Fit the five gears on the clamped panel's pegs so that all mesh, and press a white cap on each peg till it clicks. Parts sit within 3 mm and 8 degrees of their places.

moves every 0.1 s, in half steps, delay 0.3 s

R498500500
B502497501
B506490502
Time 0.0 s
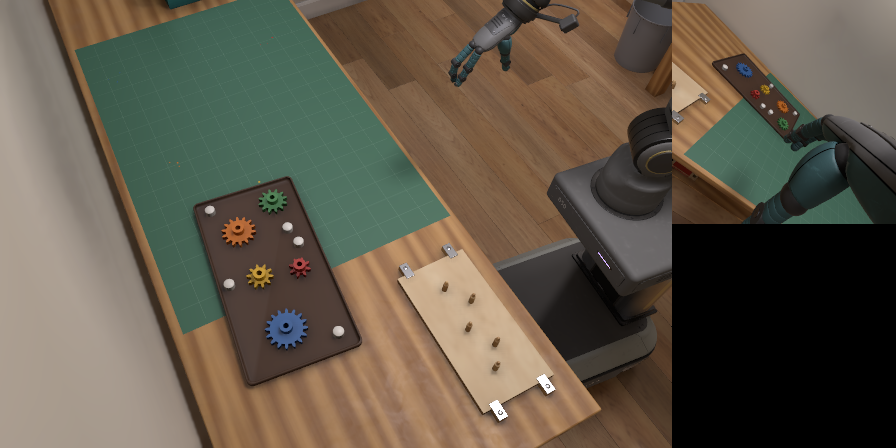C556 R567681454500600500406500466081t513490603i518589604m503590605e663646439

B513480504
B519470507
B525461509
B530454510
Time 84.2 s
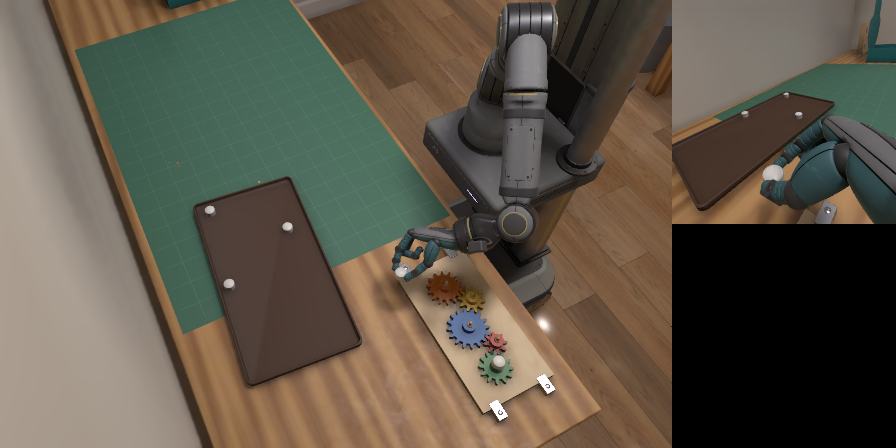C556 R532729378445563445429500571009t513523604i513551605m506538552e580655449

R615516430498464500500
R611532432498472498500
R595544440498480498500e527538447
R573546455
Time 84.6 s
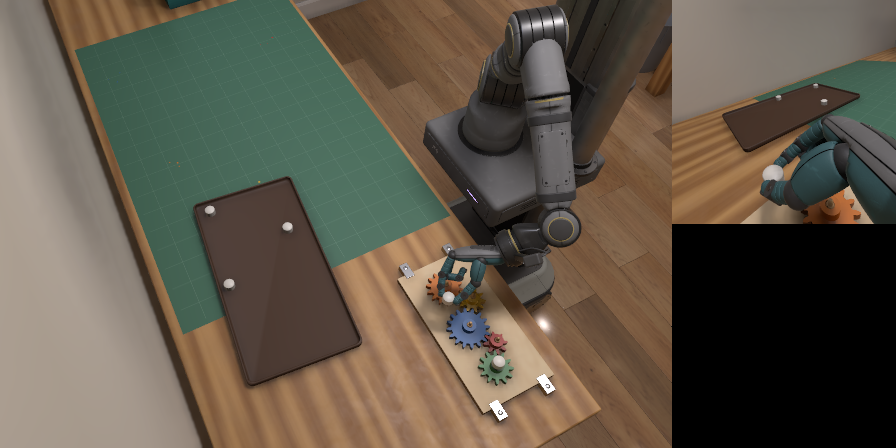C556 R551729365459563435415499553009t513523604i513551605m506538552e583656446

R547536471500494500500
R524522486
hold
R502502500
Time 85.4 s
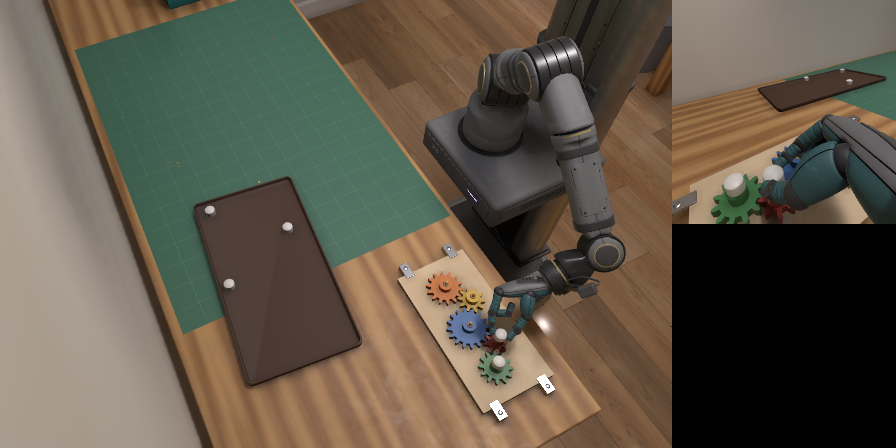C556 R571738353468563429409500541009t513523604i513551605m506538552e588664436

R496506500
R496510500
R498512502
R498514502
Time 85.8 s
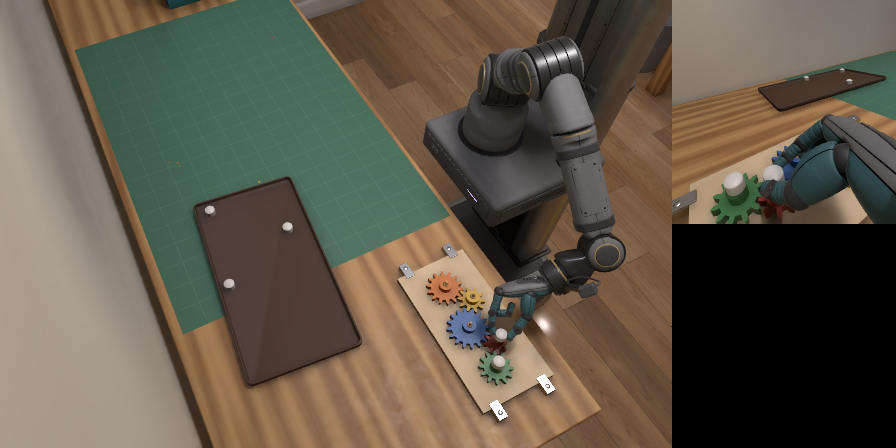C556 R572738353468563429409500541009t513523604i513551605m506538552e588664436

R498512502
hold
hold
hold
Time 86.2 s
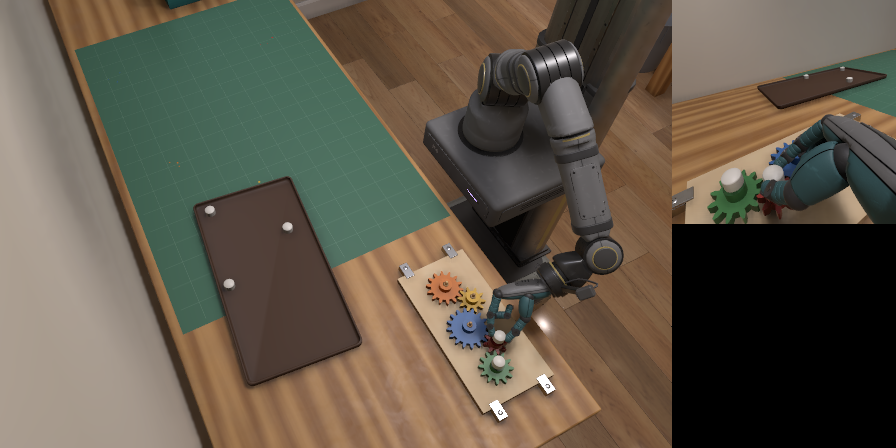C556 R571740353468563429409500541009t513523604i513551605m506538552e588665435

Rt500509498i501492498
Rt500504499i501496499
Rt500499500i500500499
Ri500501500
Rt500498500i499501500
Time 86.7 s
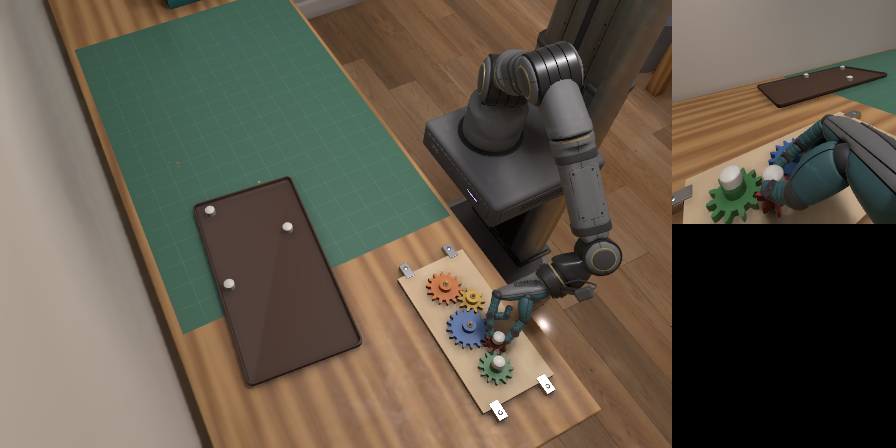C556 R571741353468563429409500541009t513523604i513551605m506538552e588665435

Rt500498500i500502500
Rt500497500i500503500
Rt500496500i500507500m500500502
Rt500498500m500498506
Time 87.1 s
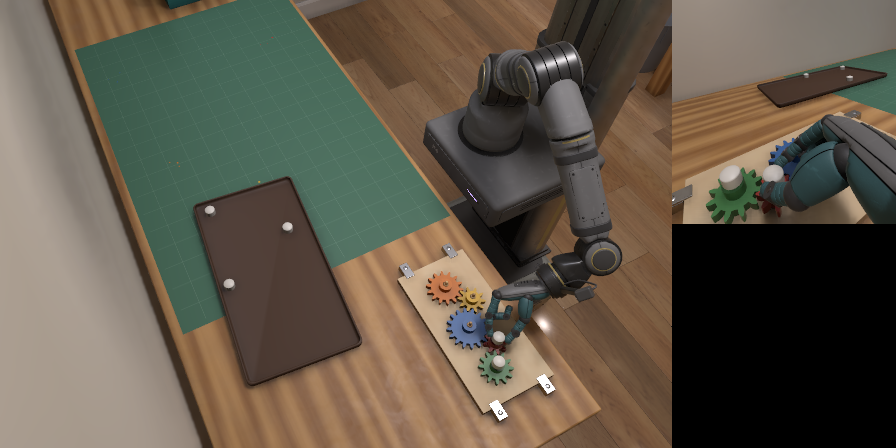C556 R571741353468563429409500541011t513522604i513553605m506538552e588665435

Rm500498507
Rt500501500i500501500m500499506
R496486502t500499500i500501500m500501505
R492464506
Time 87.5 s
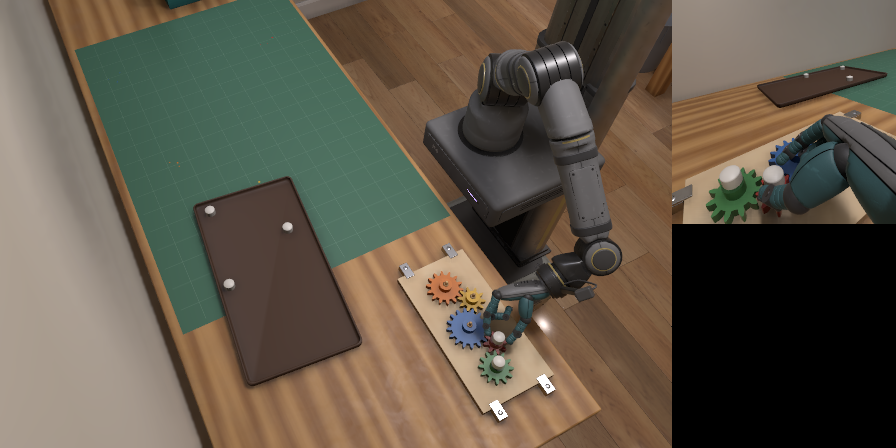C556 R571741353468563429409500541017t512518604i513559606m506537555e588665435

R474450523500502500500
R447446545500506500500
R419460566500512500500
R402476580498516500500
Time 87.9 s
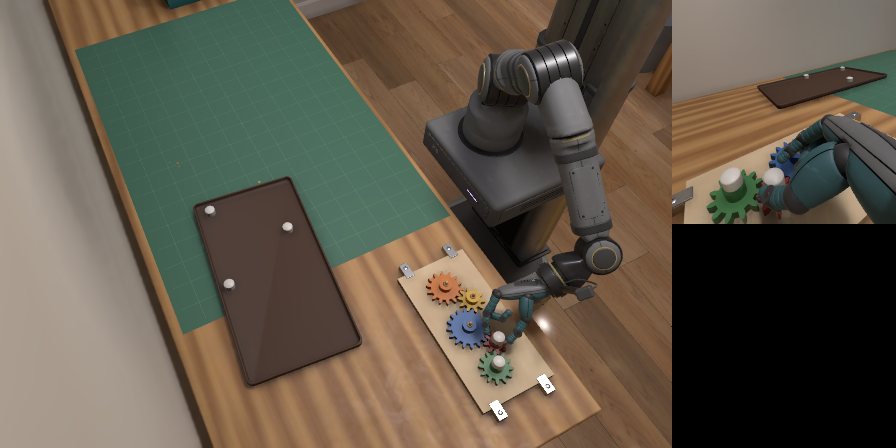C556 R571739353468563429409500541018t512518604i513561606m506537562e588664436

R396490586498518500500
R394496590498520502500
R392498592500520502500
R390500592500522502500
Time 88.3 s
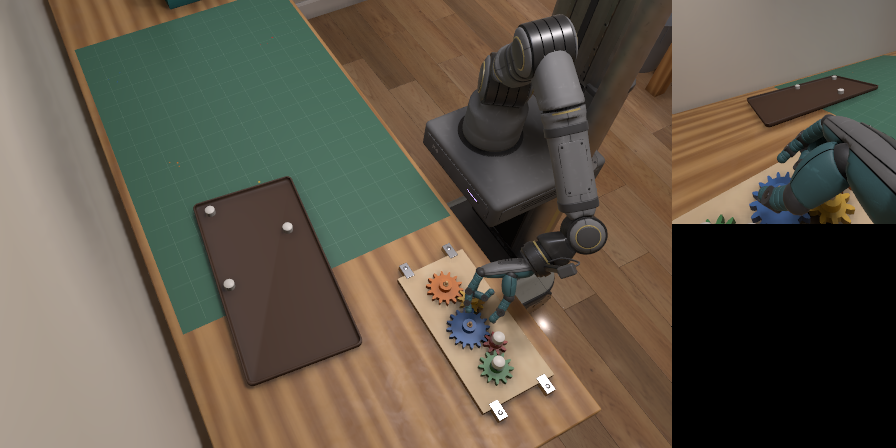C556 R561732361465563430411500545019t512517604i513561606m506537562e586658444

R390500592500522500500
R392500592500520500500
R392500592498520500500
R392500592498520500500
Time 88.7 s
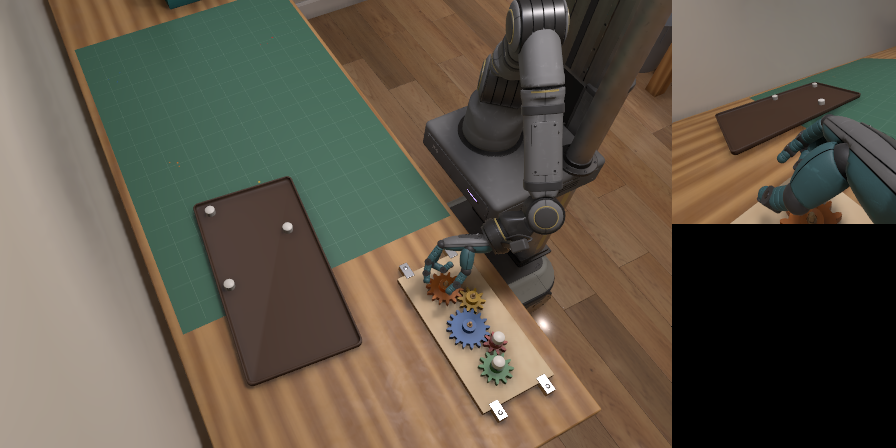C556 R544732376457562434416500554019t512517604i513561606m506537562e583653452

R392500590498522502500
R392500590500522502500
R392500590500520502500
R390502590500520500500
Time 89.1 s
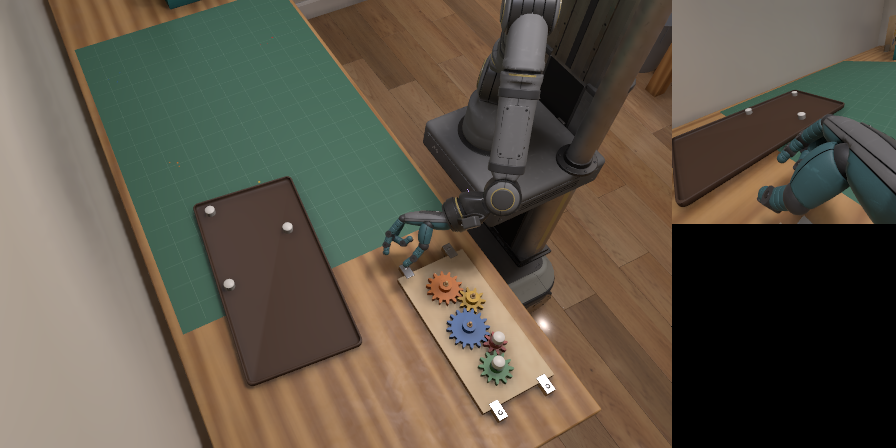C556 R528732388451561438421500562019t512517604i513561606m506537562e581650459

R388510586500518500500
R388522580500516500500
R389538572500512500500
R391550562
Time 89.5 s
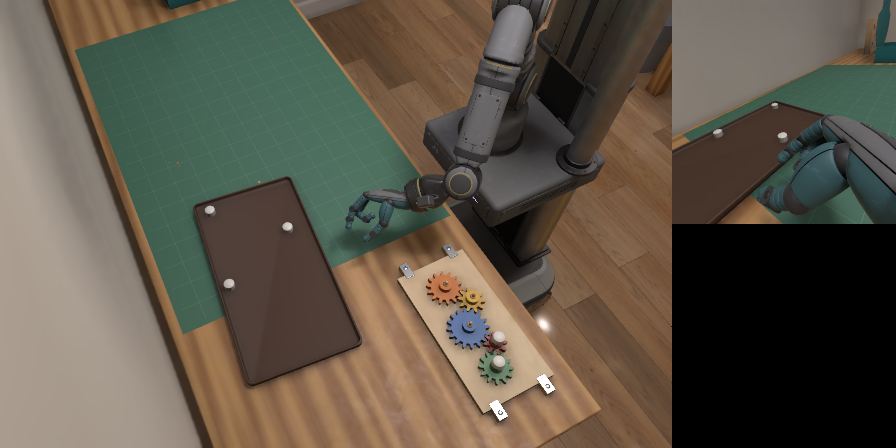C556 R508732404443561444430500571019t512517604i513561606m506537562e578650462

R405554550498504500500
R423550538
R448536523
hold
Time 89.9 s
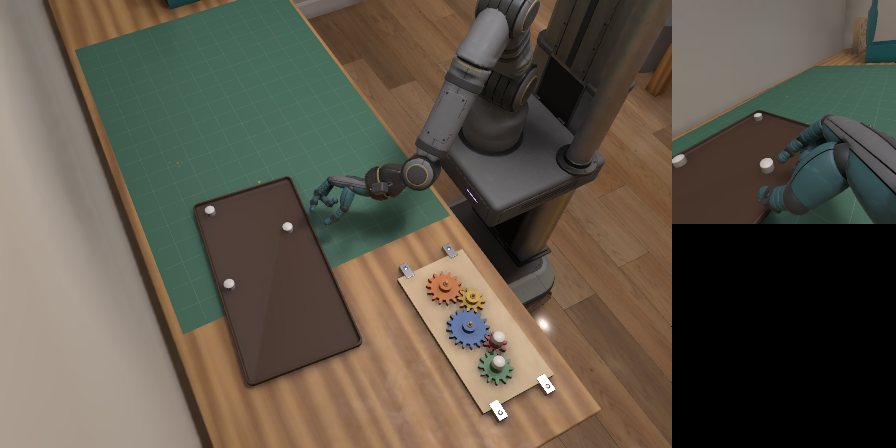C556 R493736415440561449435500576019t512517604i513561606m506537562e571652460

hold
R498502502
hold
hold
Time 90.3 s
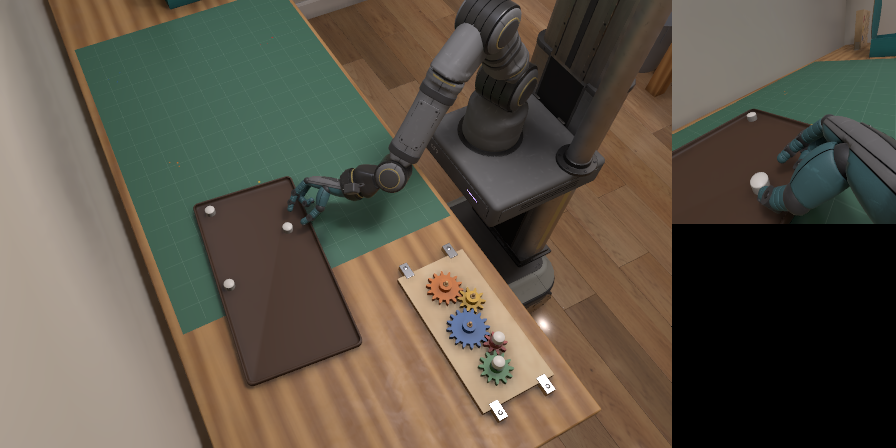C556 R480744421439560449436501577019t512517604i513561606m506537562e564656457

R488506492502502500500
R480514484
R474524481
R476526482500500502500
R484522488
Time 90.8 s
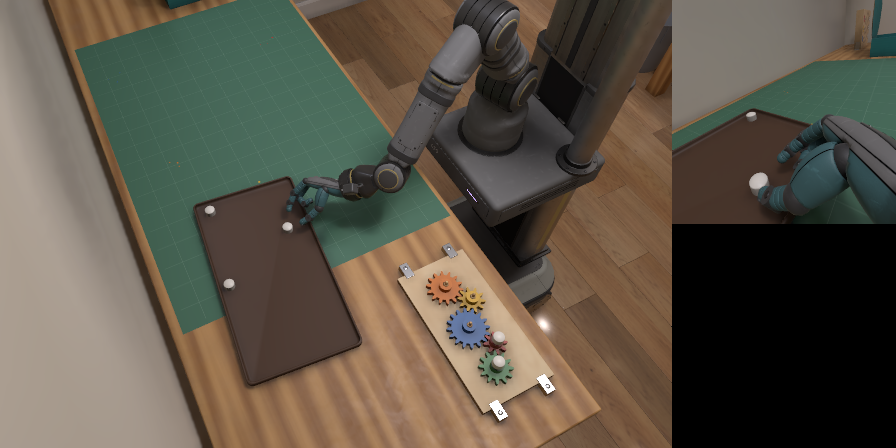C556 R480744421439560449436500577019t512517604i513561606m506537562e564656456

R492516494
hold
hold
hold
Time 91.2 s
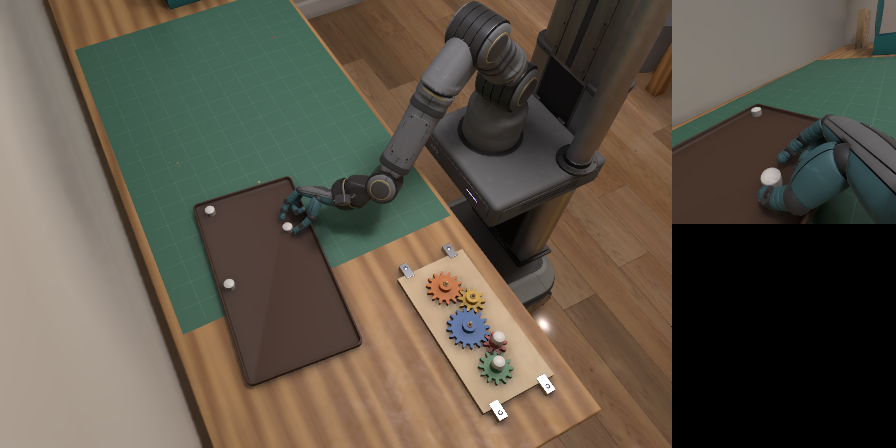C556 R476747418438561450437500577019t512517604i513561606m506537562e560660453

Rt500503500i500496500
Rt500505500i500494500
Ri500494500
Rt500504500i500494500
Rt500504500i500494500
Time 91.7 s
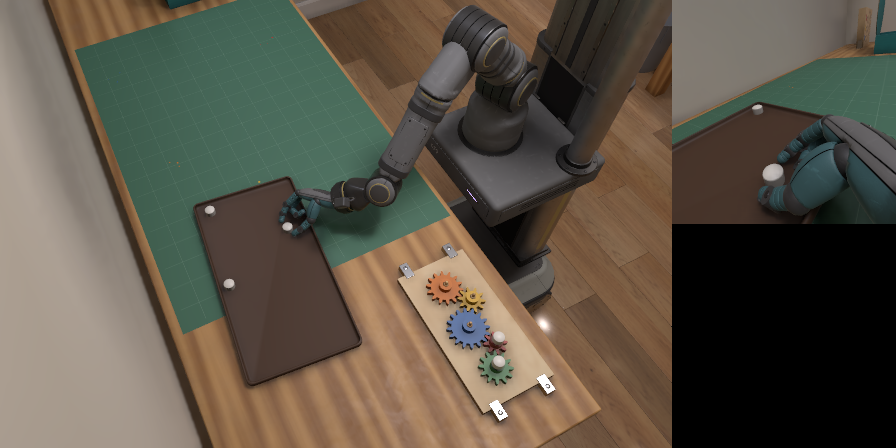C556 R476749418438560450437499577018t512518604i513560606m506537562e560661452

Rt500504500i500494500
Rt500501500i500497499
Rt501505498i501493497m500500499
Rt501508498i502492497m500500497
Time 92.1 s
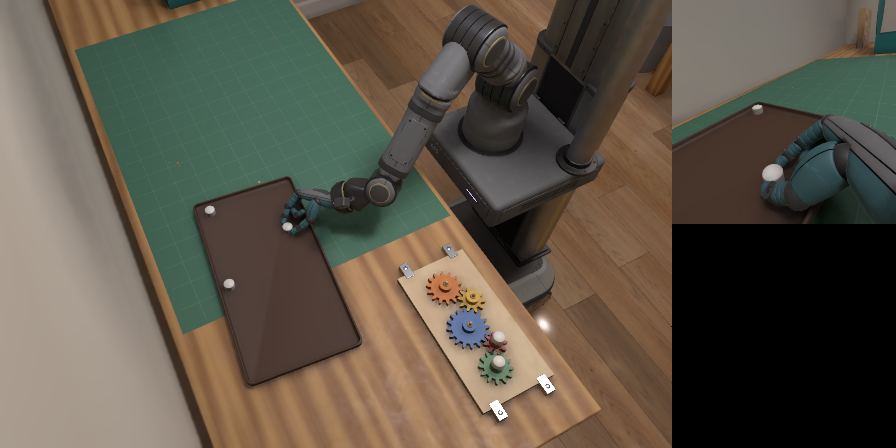C556 R476749418438560450437499577010t512523604i513553606m506537562e560661452

Ri501493498
Rt501510498i501493498m500500497
Rt501509498i501492498m500500497
hold
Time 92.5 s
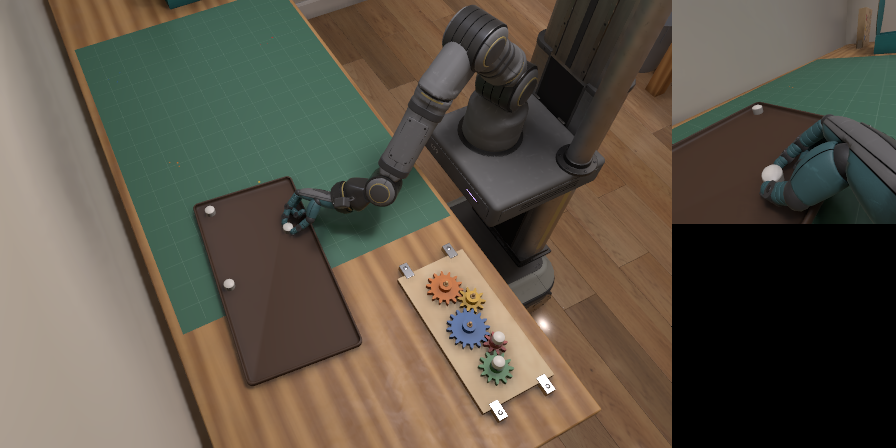C556 R476749418438560450437499577009t513523604i513551605m506537561e560661452

Rm500500497
hold
R506490496
R518474490m500500498
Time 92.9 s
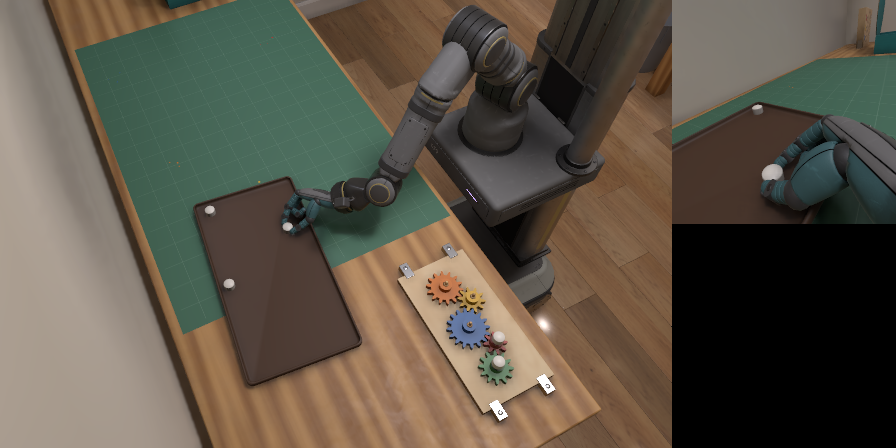C556 R476749418438560450437499577008t513523604i513552606m506537558e560661452

R536452475
R555432463500498500500
R573422451500494500500m500501498
R589422440500490500500
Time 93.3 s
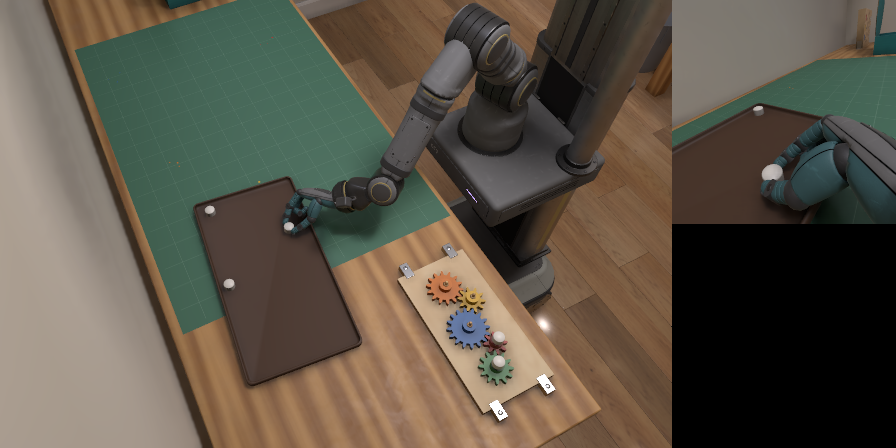C556 R477747417438560450437499577009t513523604i513552606m506537555e560660452

R597432434500488500500
R605446430500484500500
R609464426500482500500
R611478426500478500500
